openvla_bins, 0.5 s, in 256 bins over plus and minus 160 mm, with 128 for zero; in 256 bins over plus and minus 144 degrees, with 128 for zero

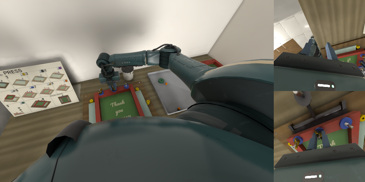R -157 -20 609, 1 60 80, 99 -14 10, 17. L -449 203 258, 0 61 79, 24 -77 59, 45. Base. Head -31 53. Camera 1365, 0 -60 -80

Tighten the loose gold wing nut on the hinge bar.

127 129 129 128 159 170 0 128 128 128 128 128 128 105 128 128 128 128 128
